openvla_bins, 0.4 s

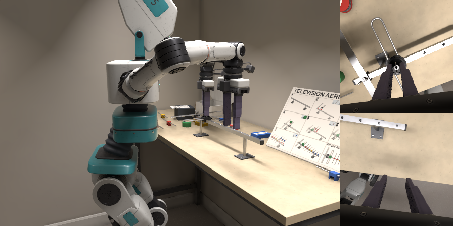R 222 39 1099, 1 98 21, 41 19 -89, 46. L 181 -2 1531, 1 98 21, 14 21 -97, 19. Base. Camera 452, -1 -98 -21

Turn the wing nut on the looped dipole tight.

128 128 128 128 128 128 91 136 128 125 128 125 127 68 128 128 128
